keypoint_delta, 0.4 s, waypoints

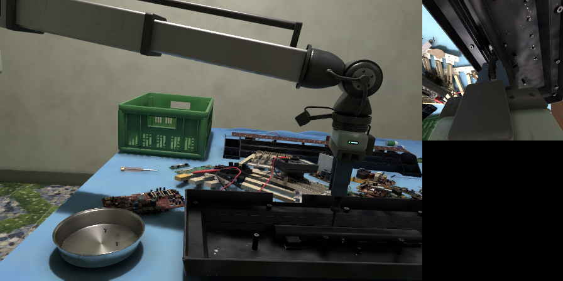R 276 233 577, 1 100 0, -21 0 -98, 18. Camera 342, 2 26 97, 100 -8 0

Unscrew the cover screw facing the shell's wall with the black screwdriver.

R500517500498500492502500507
